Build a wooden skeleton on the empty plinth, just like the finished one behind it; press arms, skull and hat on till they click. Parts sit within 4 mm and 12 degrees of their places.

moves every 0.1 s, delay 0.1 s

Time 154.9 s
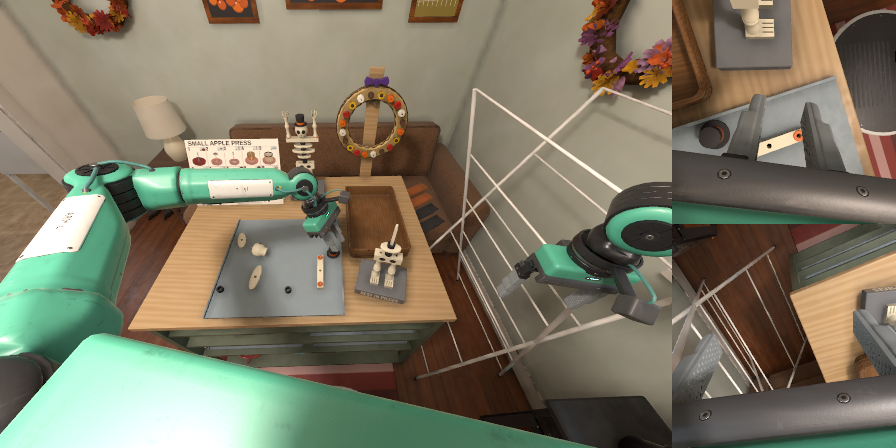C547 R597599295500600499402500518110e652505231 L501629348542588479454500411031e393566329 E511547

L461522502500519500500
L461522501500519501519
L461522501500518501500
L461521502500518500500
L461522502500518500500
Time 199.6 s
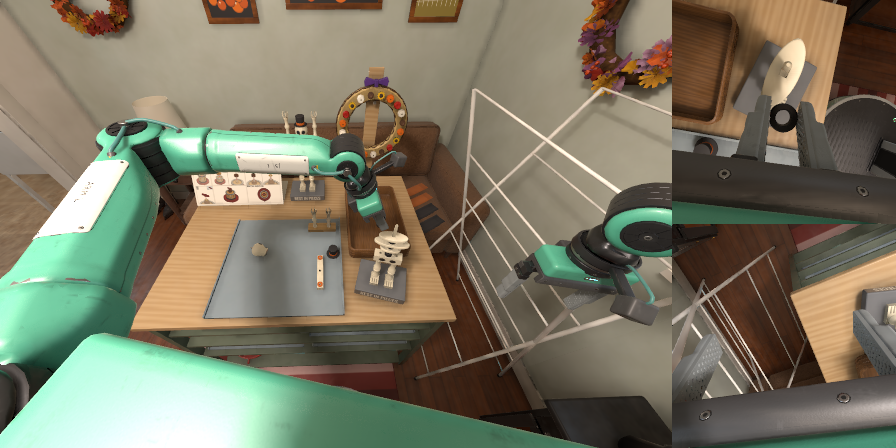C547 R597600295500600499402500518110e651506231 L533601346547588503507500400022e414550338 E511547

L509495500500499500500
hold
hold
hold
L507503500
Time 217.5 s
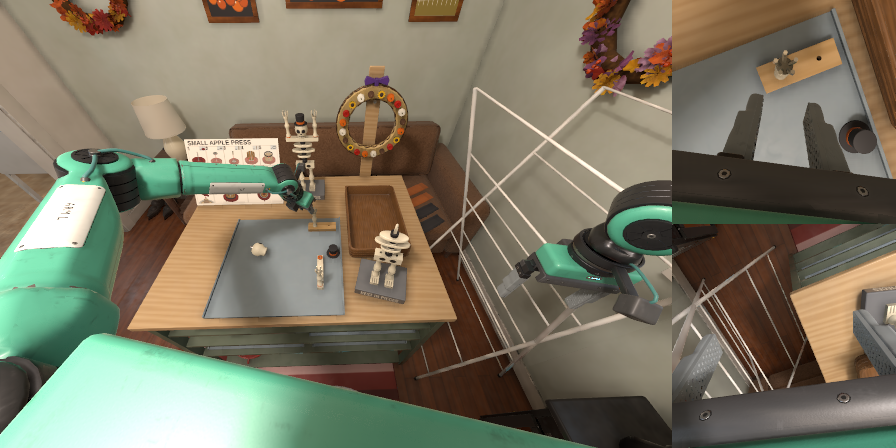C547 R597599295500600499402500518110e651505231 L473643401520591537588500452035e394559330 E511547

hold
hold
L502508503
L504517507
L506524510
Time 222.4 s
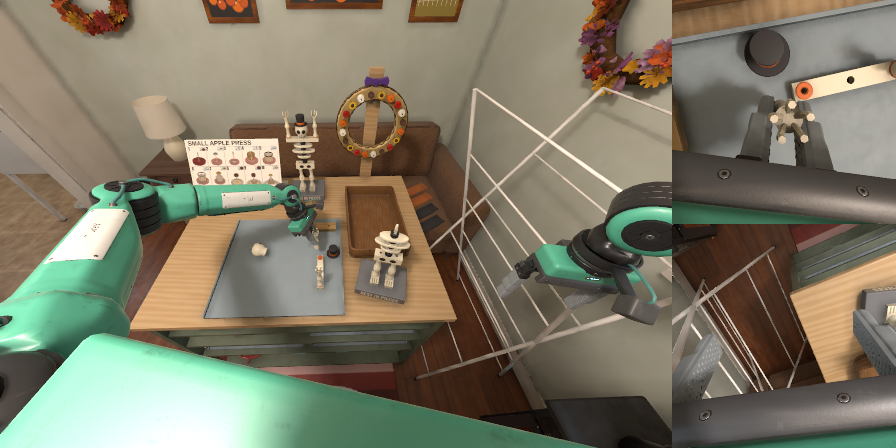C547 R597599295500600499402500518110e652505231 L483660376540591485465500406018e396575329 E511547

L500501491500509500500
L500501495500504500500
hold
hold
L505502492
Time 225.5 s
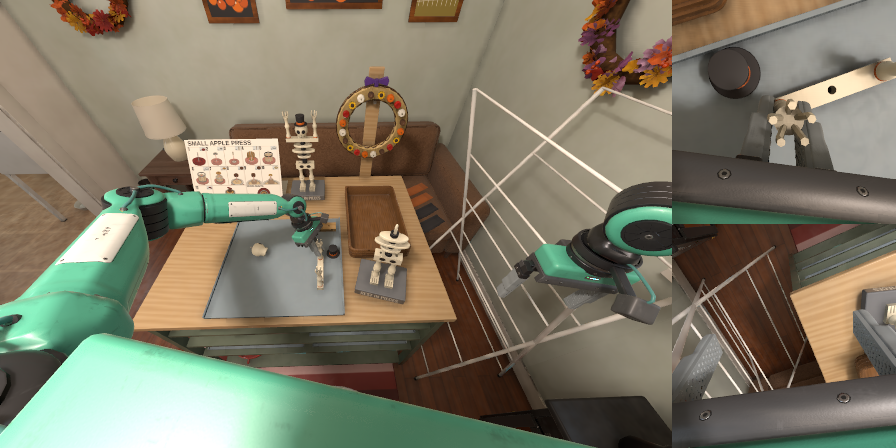C547 R597599295500600499402500518110e651505231 L486666368538591481456500410018e398579329 E511547

L499498499
hold
hold
L500503500
L500505499
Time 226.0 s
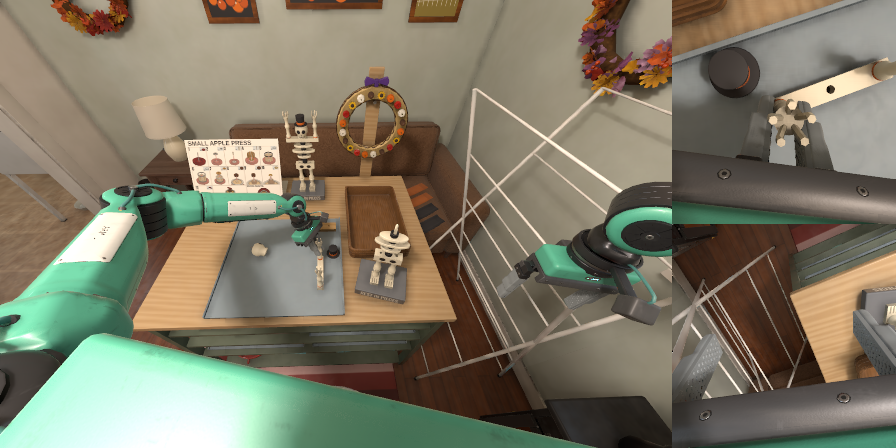C547 R597599295500600499402500518110e652505231 L486665369538591481456500410018e398578329 E511547

L500504499
L500502499501500500520
hold
hold
hold
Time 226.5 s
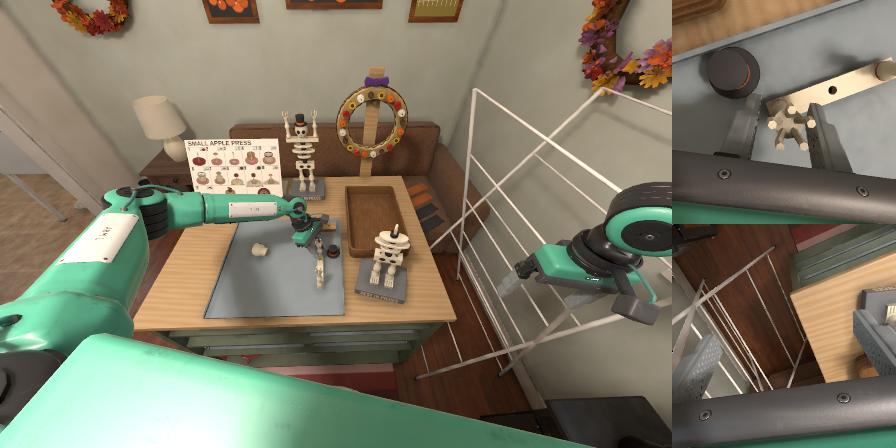C547 R597599295500600499402500518110e652505231 L486667368538591482456500410038e398579329 E511547

hold
hold
L499488499
L499475499500500501500
L499468500503500505500
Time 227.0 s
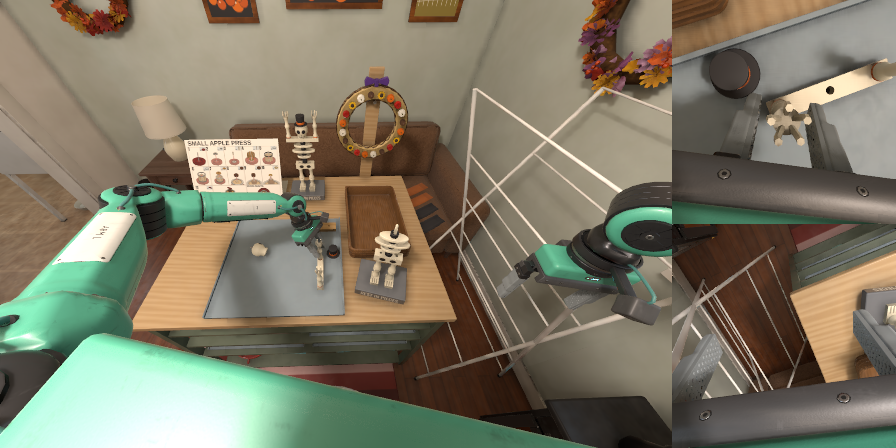C547 R597599295500600499402500518110e652505231 L486663368538591482456501410038e397578329 E511547

L499468499505500510500
L500475499507500514500e511466511
L500482500508500516500e517470512
L499488500508500517500e519475511
L499491500507500516500
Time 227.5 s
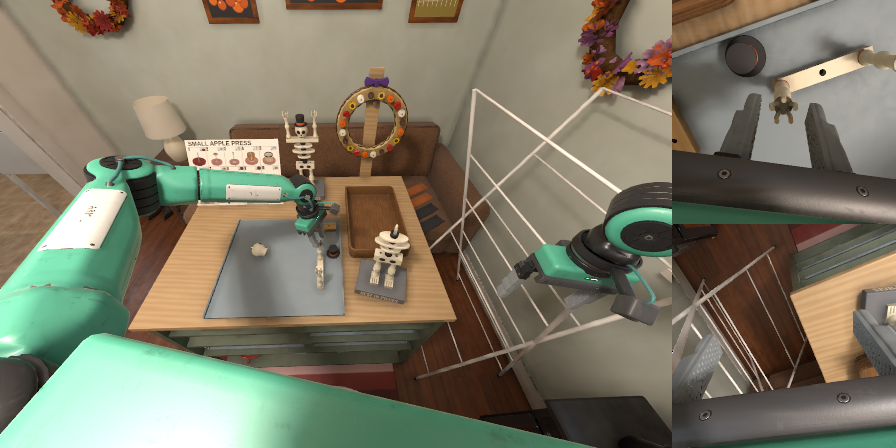C547 R597600295500600499402500518110e651505231 L486650369519598491456501410038e400564333 E511547

L498493500506500512500
L498495500505500508500
L498499499
hold
hold
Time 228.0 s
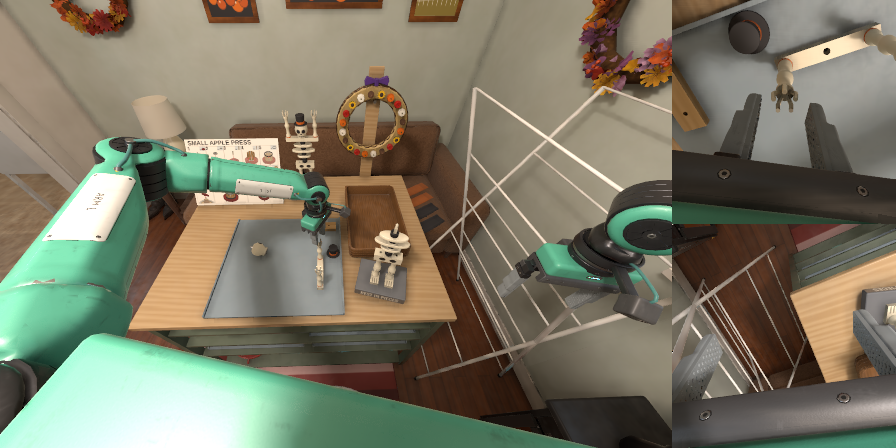C547 R597599295500600499402500518110e651505231 L486646369500600500456500410038e407557336 E511547

L499501499500500500462
hold
L500500499
hold
hold
hold
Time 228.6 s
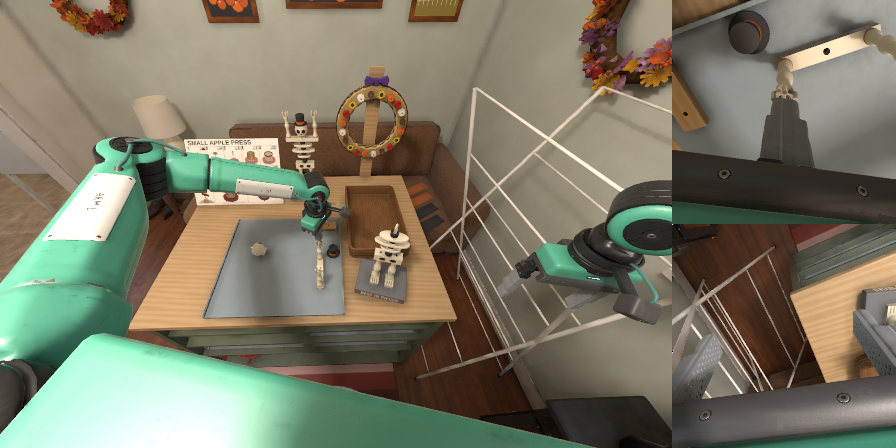C547 R597599295500600499402500518110e651505231 L486646369500600500456500410000e407557336 E511547

L499501499
L499503499
L499505499
L499507499
L499508499
L500510499
L500510499
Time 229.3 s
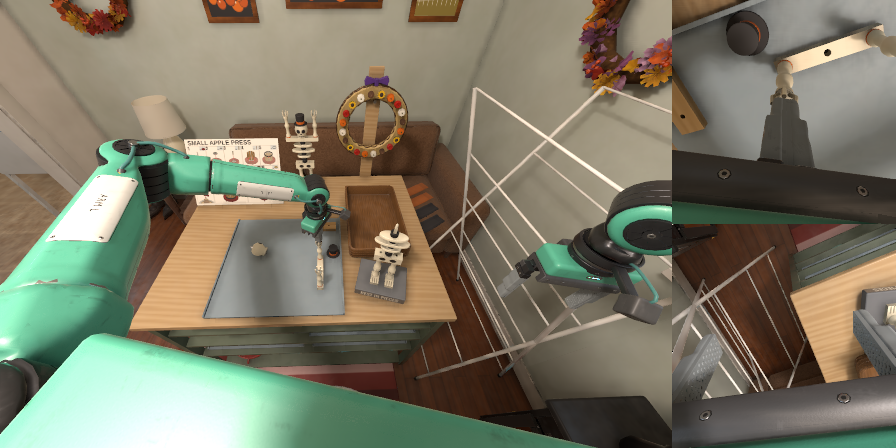C547 R597599295500600499402500518110e651505231 L486648369500600500456500410000e407558336 E511547

L499511499
L498514499
L498517499
L498518499
hold
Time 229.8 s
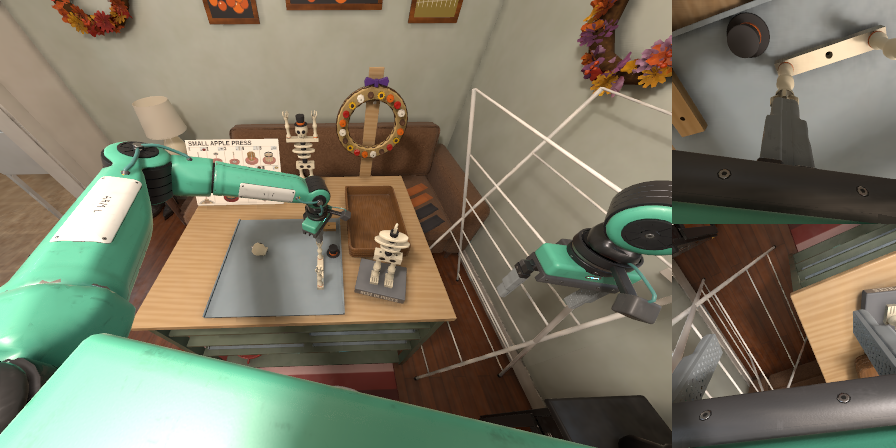C547 R597599295500600500402500518110e651505232 L486649370500600501456501410000e408559338 E511547

L497514499
L497508499
L498505499
L498504499
hold
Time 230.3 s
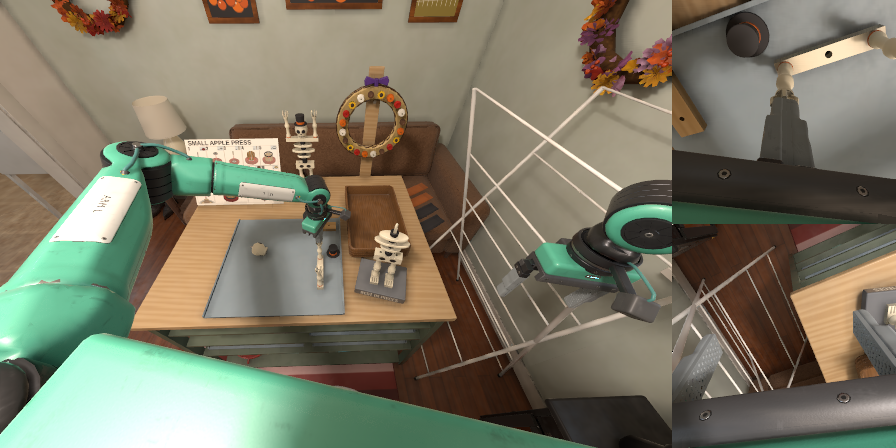C547 R597599296500600499402500518110e651505232 L486649369500600500456500410000e408559337 E511547

hold
hold
L499504499
L498499499500500499500
L497490500499500498500
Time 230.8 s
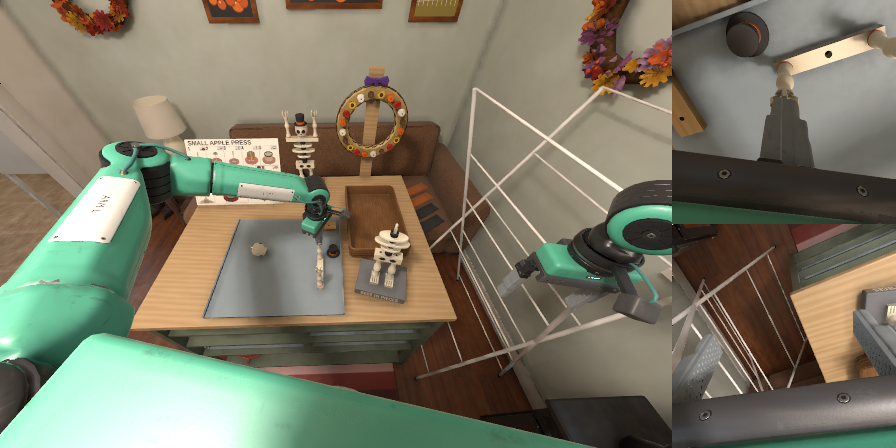C547 R597599295500600499402500518110e651505231 L486649369500600500455500410000e408559337 E511547

L495484501497500494500
L491487503495500489500
L488493504493500486535
L487498505492500486500
L488499505493500486500
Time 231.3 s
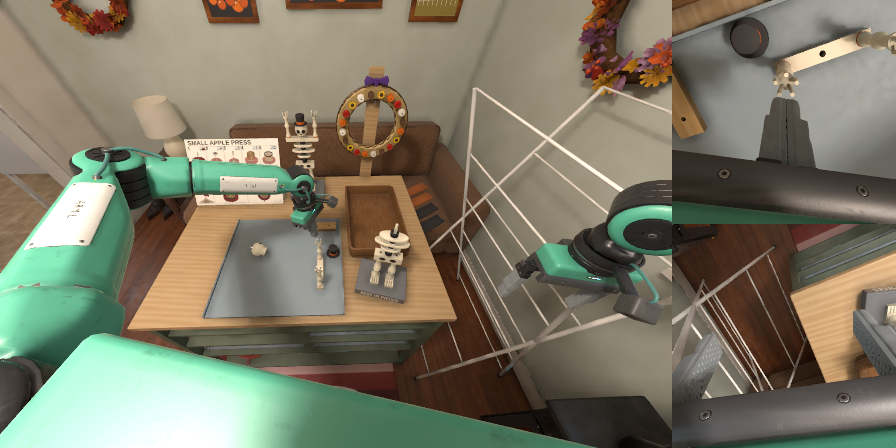C547 R597599295500600499402500518110e652505231 L482643371517598492455500410010e398559333 E511547

L488500505493500486500
L490499504494500488500e486507491
L493499503496500491500
L496500501498500495500
hold
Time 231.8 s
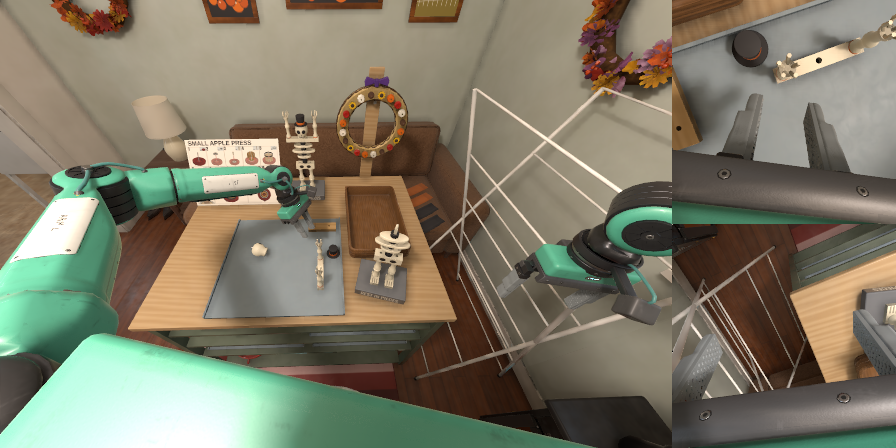C547 R597599295500600499402500518110e652505231 L477643373537591482456500410035e390565327 E511547

hold
hold
hold
L504509496
L509518494
L512524493
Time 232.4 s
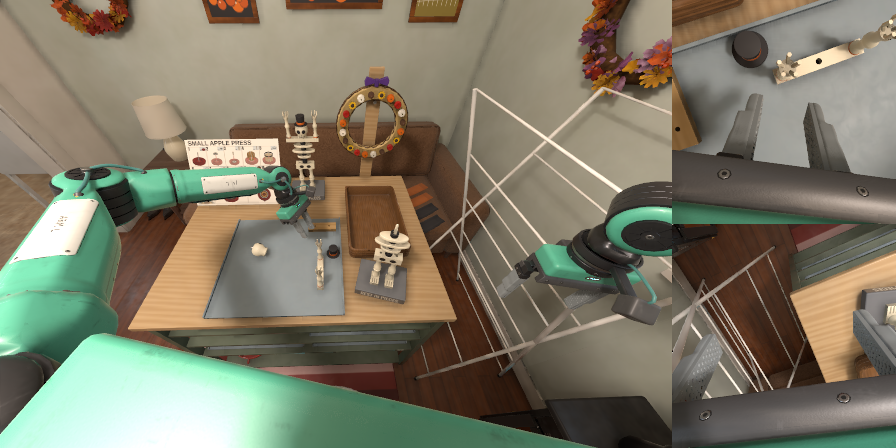C547 R597599295500600499402500518110e652505231 L477643373538591482456500410035e389566327 E511547

L513526492
L514528491
L513528492500501500500
L511524493
L506520495
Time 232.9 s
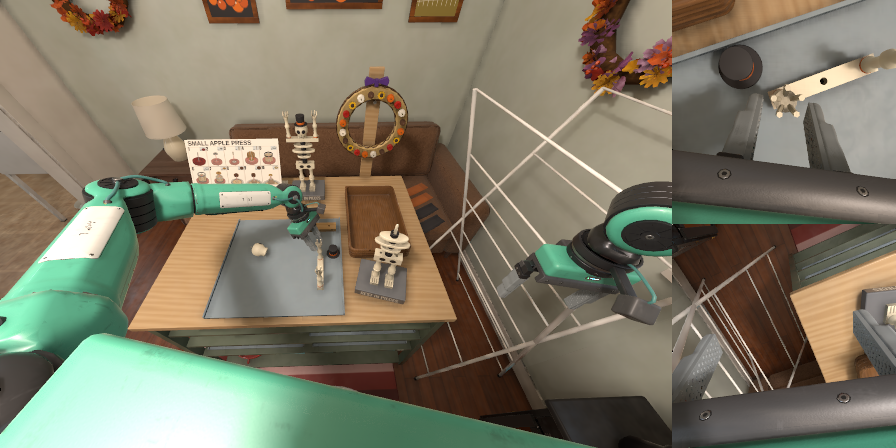C547 R597599295500600499402500518110e652505231 L485658369538591481455500411035e396574329 E511547

L503517497
L500512499
L499507499
hold
hold
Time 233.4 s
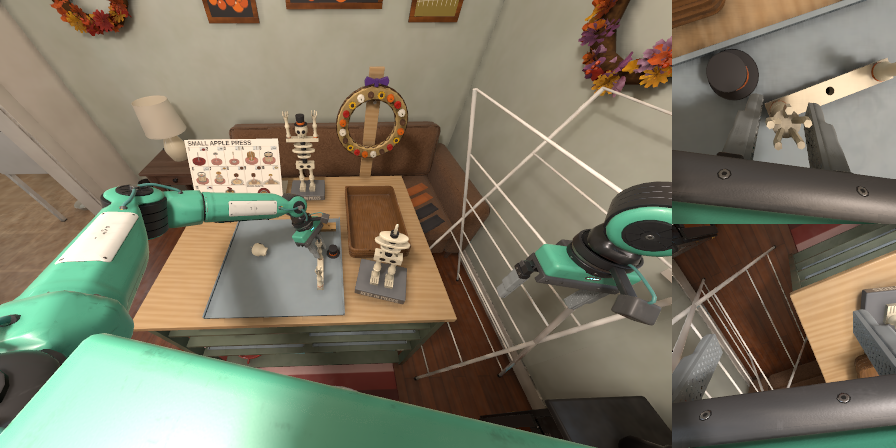C547 R597599295500600499402500518110e652505231 L487666368538591481455500411035e398578329 E511547

L500500499500500500473
hold
hold
hold
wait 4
L499498500
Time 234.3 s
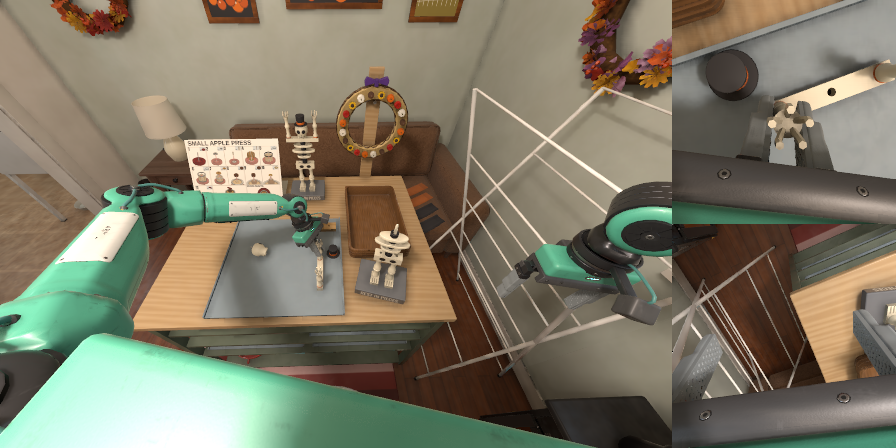C547 R597599295500600499402500518110e652505231 L487666368537591481455500411018e398578329 E511547

L499497500
L499498499e501494502
hold
L500500499
hold
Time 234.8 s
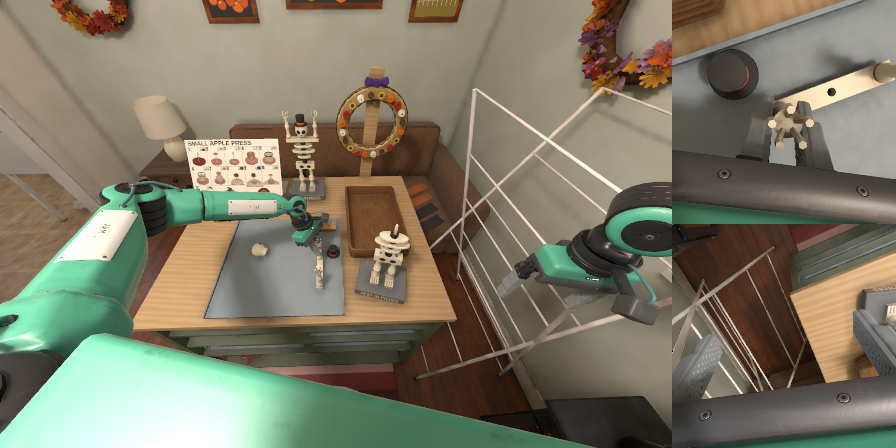C547 R597599295500600499402500518110e652505231 L487665368537591481455500411018e398577330 E511547

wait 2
L500486499
L500471499
L499458499
L499451499
L500446499500499500500
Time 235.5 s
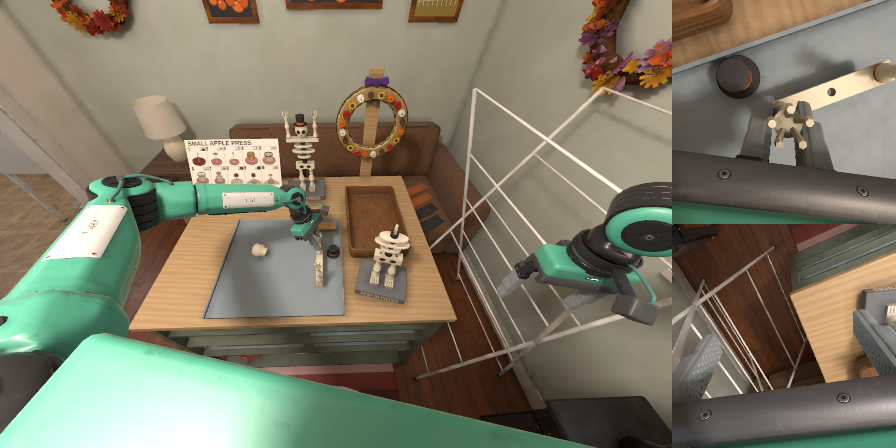C547 R597599295500600499402500518110e652505231 L487654368538591481455500411018e395571329 E511547

L501446498e492472499
L505447496499495500500e495470500
L510450494499491500500
L516455490500486500500
L519459488500483499500
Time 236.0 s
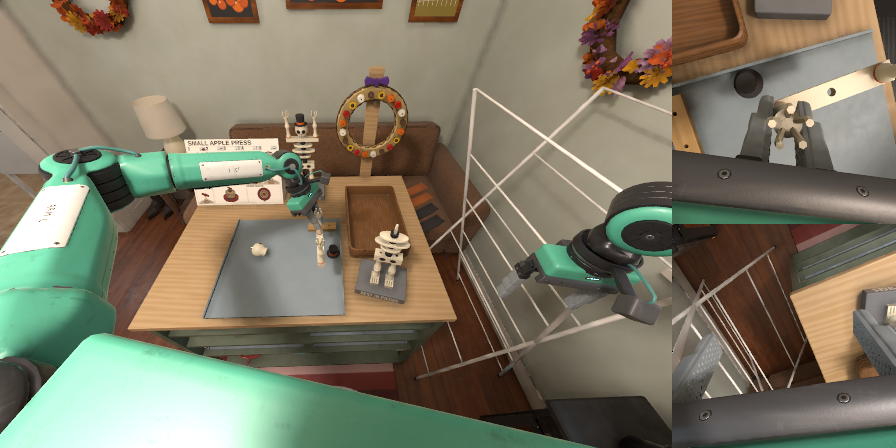C547 R597599295500600499402500518110e652505231 L489625367539591484462500408018e391557328 E511547

L520467487500482499500
L520473488500481500500
L521477488500481500500
L521480488500481499500
L520483488500482499500e512480504
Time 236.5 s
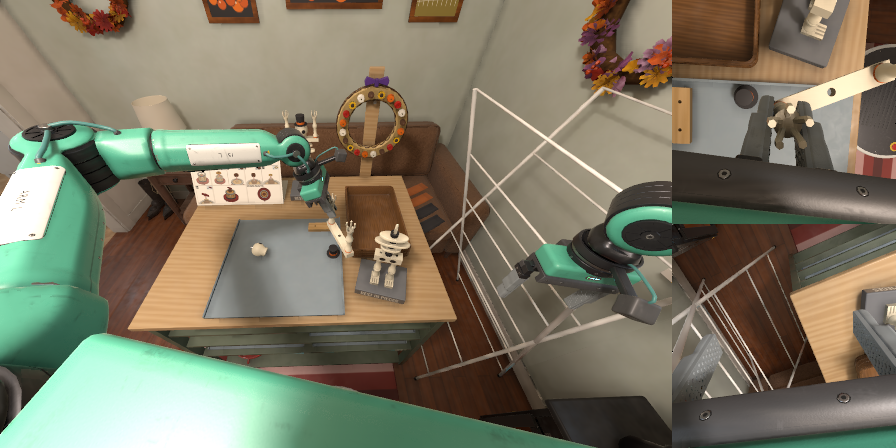C547 R597599295500600499402500518110e652505231 L500607361542591498495500400018e392546329 E511547

L519484487500481500500
L519484487500481500500
L519485488500481499500
L519485488500481499500
L519485487499481500500
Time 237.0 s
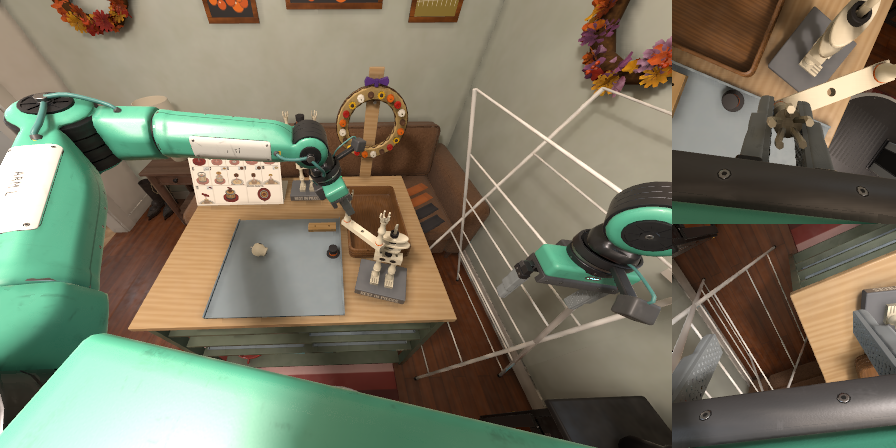C547 R597599295500600499402500518110e651505231 L511598355540591513530501405018e399536331 E511547

L519485487500481500500
L519485487500481500500e527477504
L517486488500482500500e527476502
L516486488500483499500e527479501
L513489490500486499500e522485501
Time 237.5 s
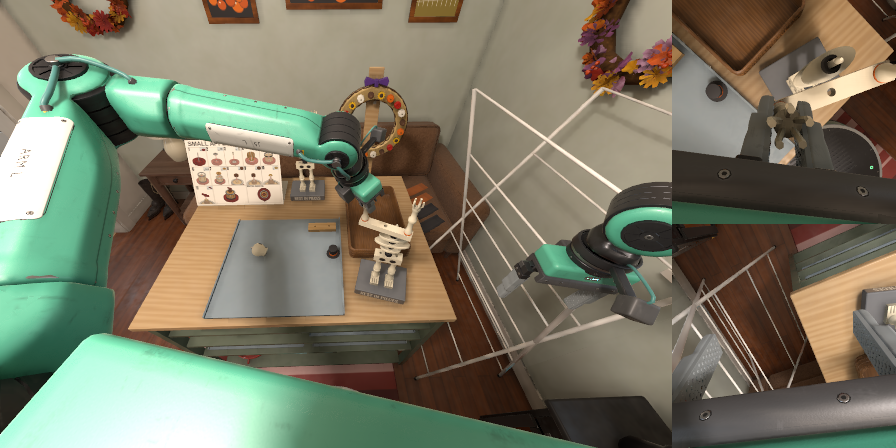C547 R597599295500600499402500518110e651505231 L522590349533591526561500421018e413525334 E511547

L508493493500490500500
L503497496
hold
L498500499500500499500
hold
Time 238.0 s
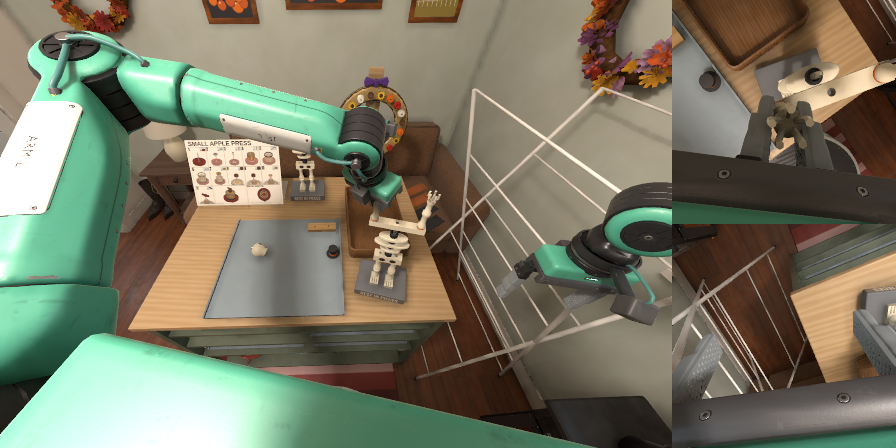C547 R597600295500600499402500518110e651505232 L526587346529591531572500431018e420521334 E511547

hold
hold
L503502507
L506503514500499500500
L504505512
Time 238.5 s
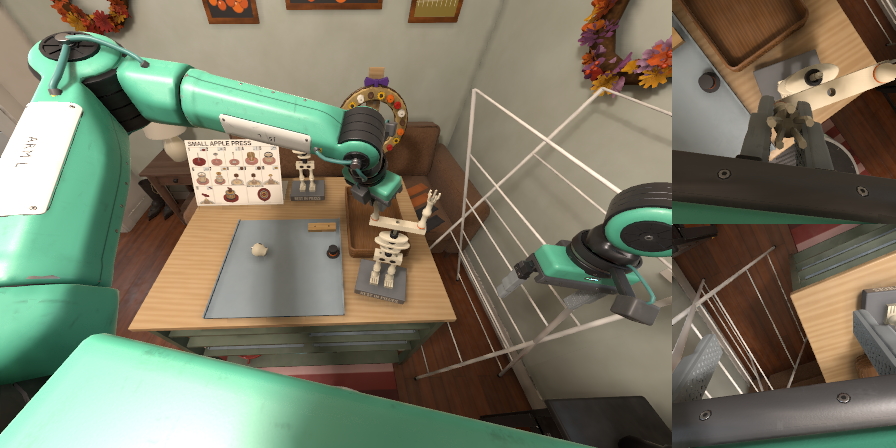C547 R597600295500600499402500518110e651505232 L527587348529591531572500431018e420521335 E511547

L501505505
L499506500
L499506499
L499508499
L499509499
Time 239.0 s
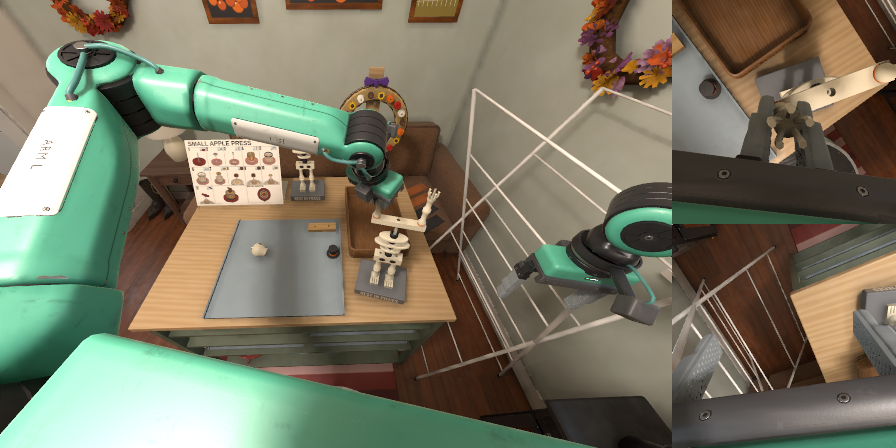C547 R597600295500600499402500518110e651505231 L528589351529591531573500432018e422523336 E511547

hold
hold
hold
hold
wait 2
L499510499
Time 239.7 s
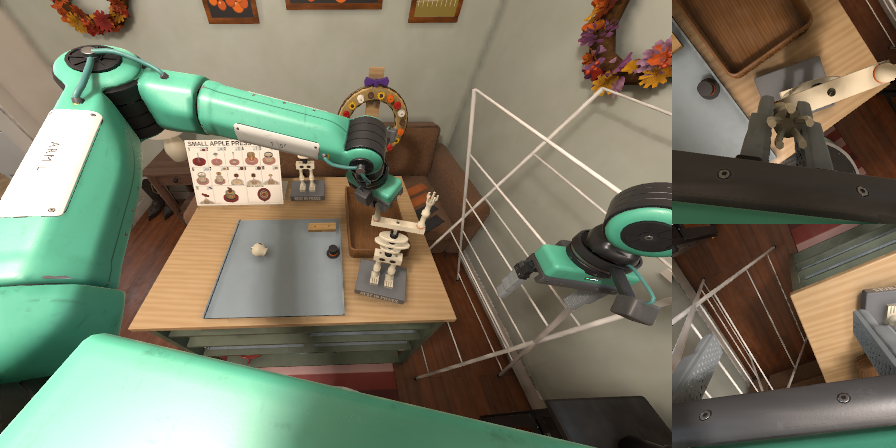C547 R597600295500600499402500518110e651505231 L528592351529591531573500432018e422525336 E511547

L498517499
L498516499
L499510499
L499504499
hold
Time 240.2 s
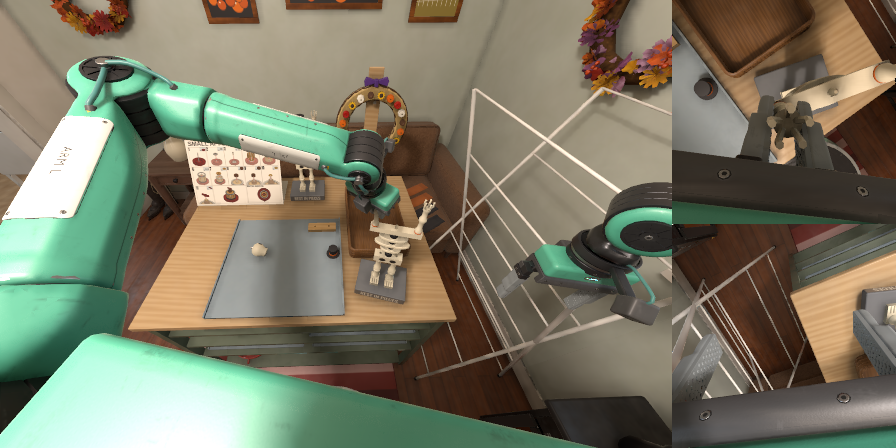C547 R597600295500600499402500518110e651505231 L528597351529591531573500432018e423528337 E511547

hold
hold
L499501499500500500520
hold
hold
hold
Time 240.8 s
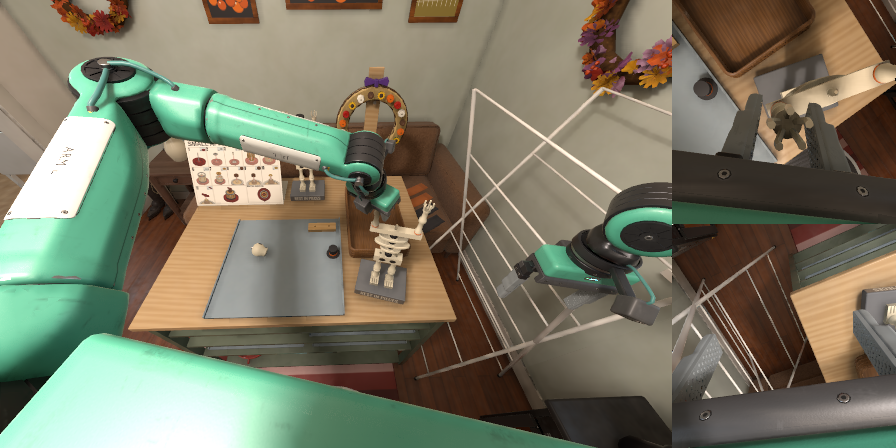C547 R597600295500600499402500518110e651505231 L528598351529591531573500432038e423528337 E511547

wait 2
L495489495
L490477491e490482492
L482471490501501499500
L475475491501503499500
L466493499501506499500
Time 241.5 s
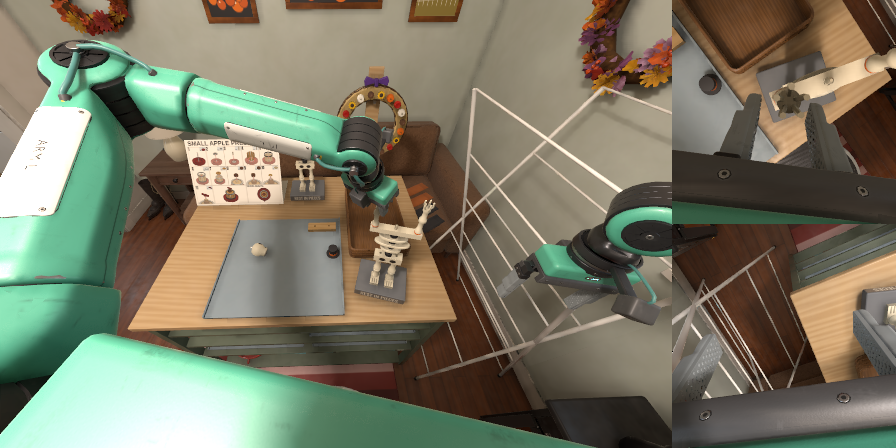C547 R597599295500600499402500518110e651505231 L526591349529591531573500432038e418523334 E511547

L459513508502509498500
L456525513502510497500
L457528513502510497500e451524483
L458529512502510497500e455523480
L459529512502510497500e457524478
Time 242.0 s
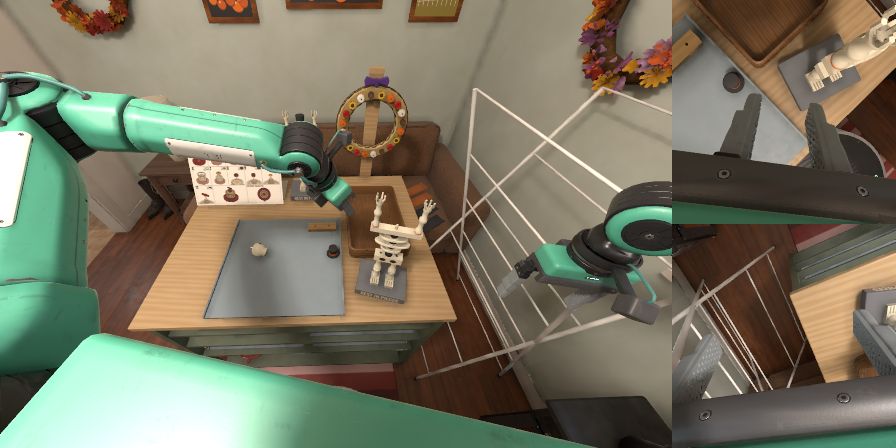C547 R597599295500600499402500518110e652505231 L504594352538588529561500421038e394531327 E511547

L459529512502510497500e460523476
L459529512502510497500
L459529512502510497500
L460528512502510497500
L460528512501510497500
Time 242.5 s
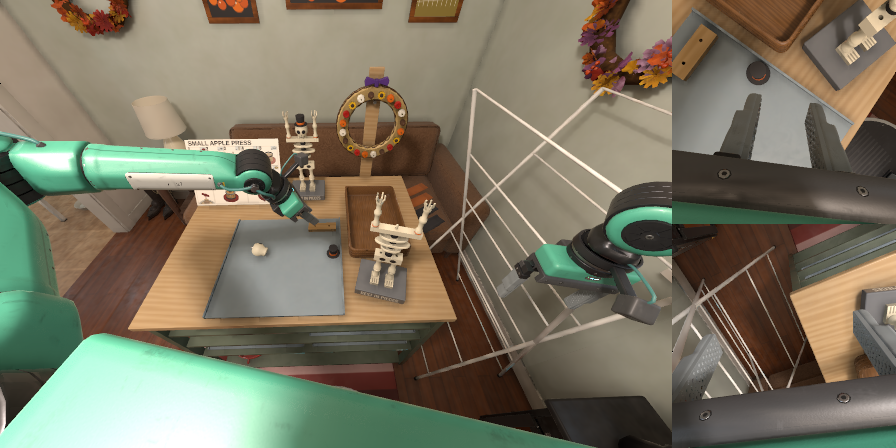C547 R597599295500600499402500518110e652505231 L482610358548584524545500411038e372545313 E511547

L459528512501510497530
L460528512502510497500e483512480
L460528512502511497500
L460529512501511497500
L460529511501510497500
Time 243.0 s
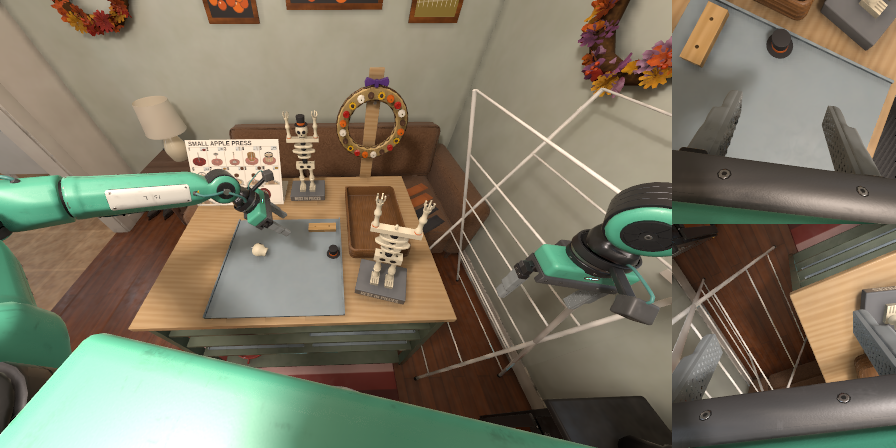C547 R597600295500600499402500518110e652505232 L463624365556581517529500404068e361554301 E511547

L460528511501510496500
L461528510501511496500
L460528510501510497500
L460528511501510497500e503510503
L460528511501510497500
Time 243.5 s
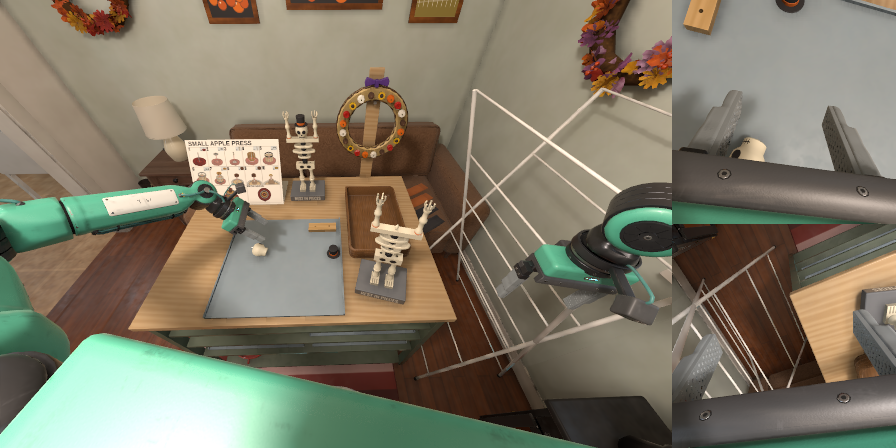C547 R597600295500600499402500518110e652505232 L438640371565576505509500400068e359563297 E511547

L461527511500510497500
L462527510500511497500
L464526510500510497500
L472520507500507498500
L481514504500505499500
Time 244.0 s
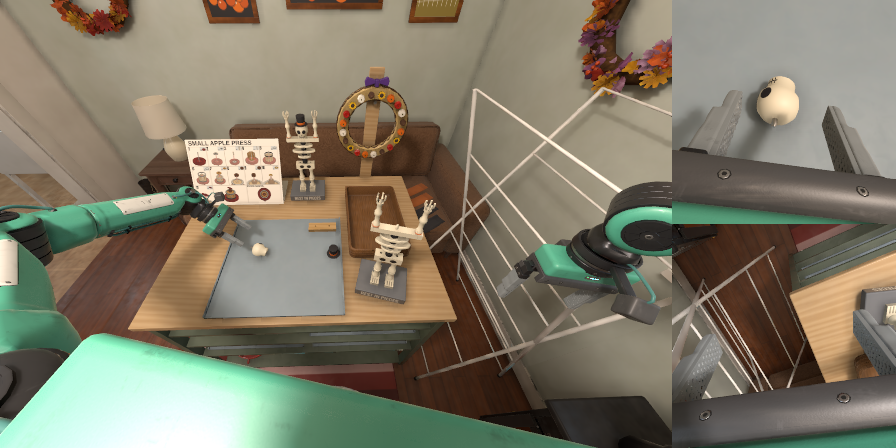C547 R597599295500600499402500518110e652505231 L419653377569572494491500400068e364572302 E511547

L491507502
L497502500
hold
hold
hold
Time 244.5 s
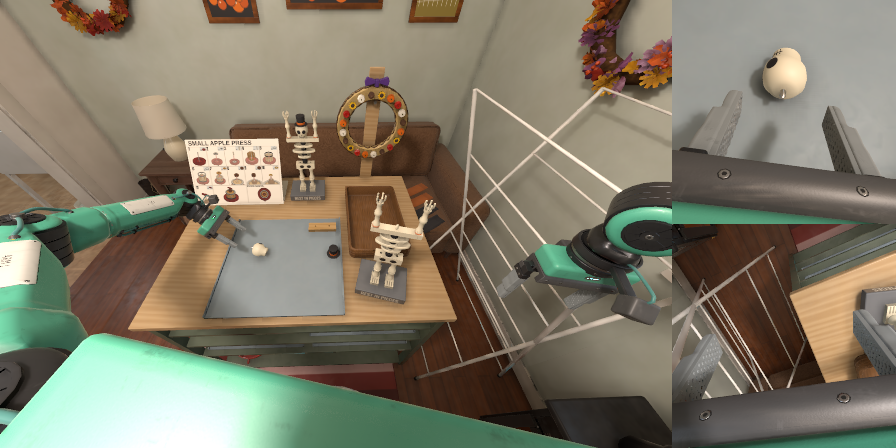C547 R597599295500600499402500518110e652505231 L412658379570571489485500401068e367575305 E511547

hold
L501500499
hold
L501500500
hold
hold
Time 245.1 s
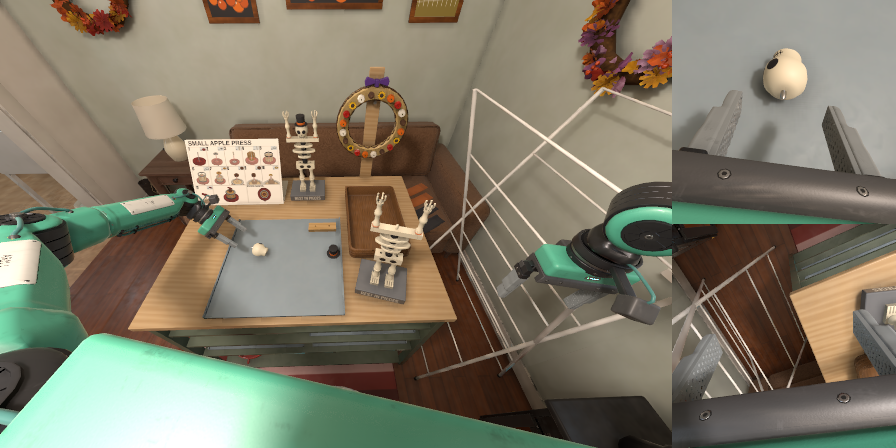C547 R597599295500600499402500518110e652505231 L412658379570571489485500401068e367575305 E511547

hold
L509508497
L517515495501501500500
L521519494e506505505
L521521495e508506507
L522522495e509508507
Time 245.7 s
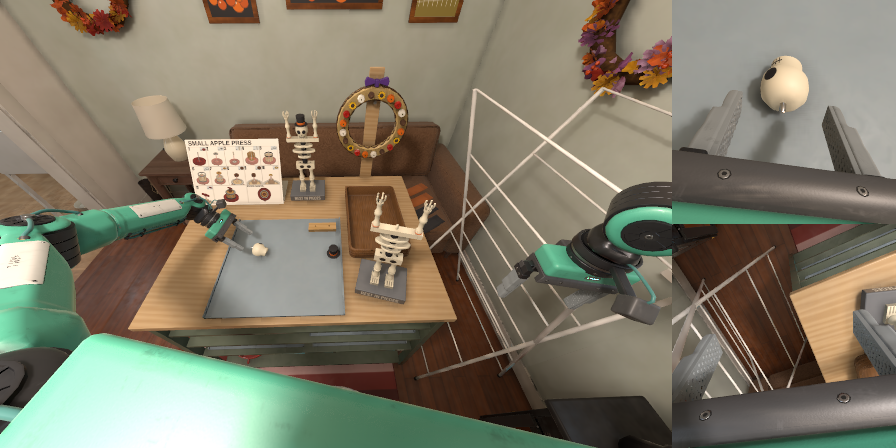C547 R597599295500600499402500518110e652505231 L418663378570571489484500401068e368577306 E511547

L521521495
L516518496
L511514497
L506511498
L505510499
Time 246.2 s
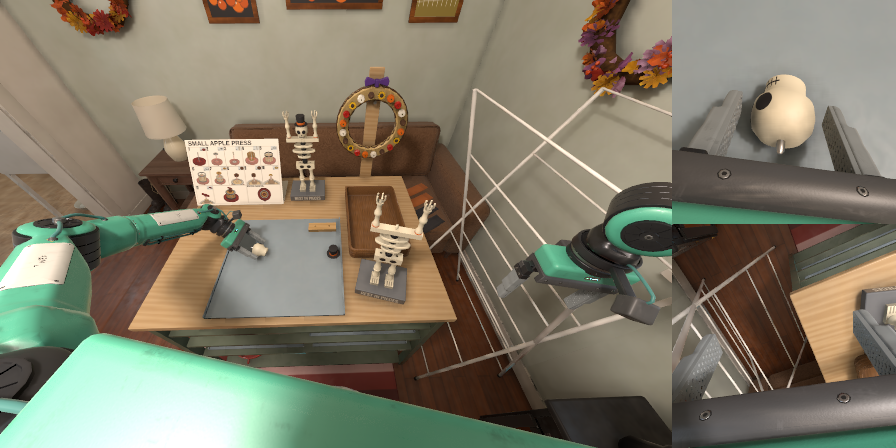C547 R597599295500600499402500518110e652505231 L427674376570571489484500401068e373582309 E511547

L503506499
hold
hold
hold
hold
L500500499500500500471
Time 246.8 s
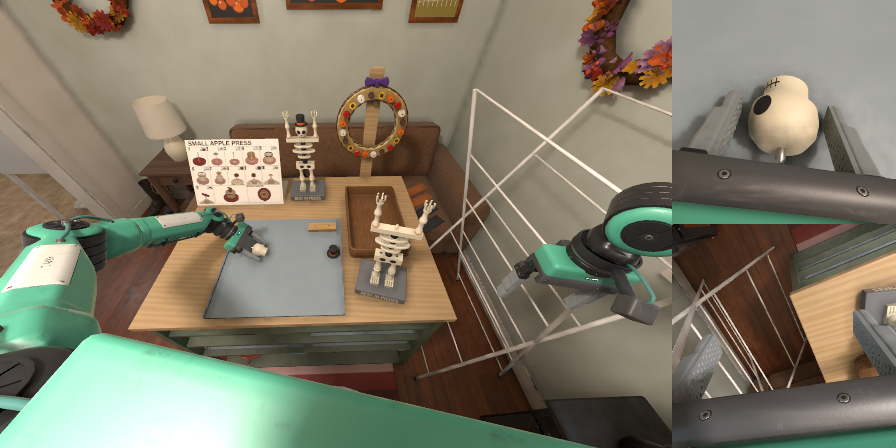C547 R597599295500600499402500518110e652505231 L428676376570571489485500401068e374584309 E511547

hold
hold
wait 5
L500499500
L500491500500500501500
L500483500501500504500
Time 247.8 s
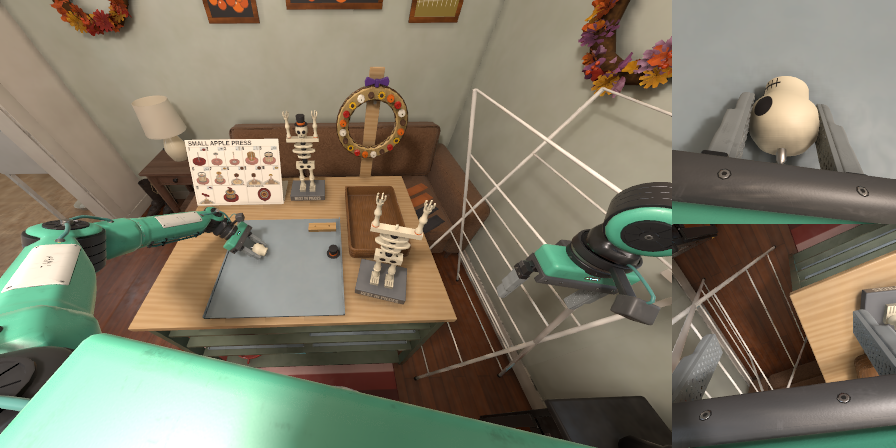C547 R597599295500600499402500518110e652505231 L428676376570571489485500401049e374583309 E511547

L499483500502500510500
L498489500502500515500
L498493501503500517500
L498496501503500518500
L497498501503500518500e505477511
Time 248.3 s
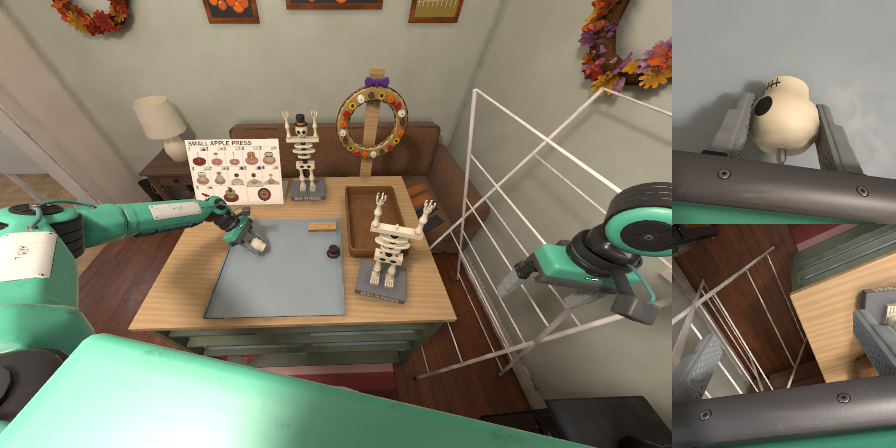C547 R597599295500600499402500518110e652505231 L428669377551586492484500401049e370573309 E511547

L497498501503500518500
L497498501503500517500
L497499500503500517500
L497500501503500518500
L497500501503500518500e513489513
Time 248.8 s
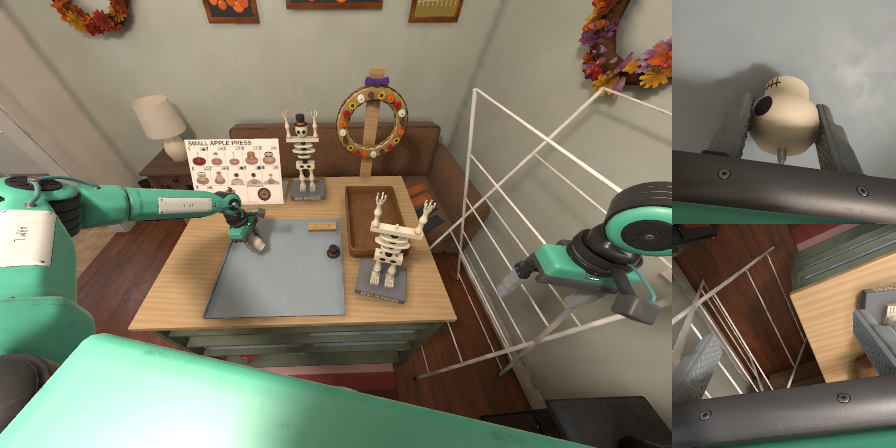C547 R597599295500600499402500518110e652505231 L426668377520598497485500401049e373563315 E511547

L497499501503499518500e513495512
L497499500503499518500
L497500501503500517500e515499512
L498501500503500518500e514504510
L497502500503500518500
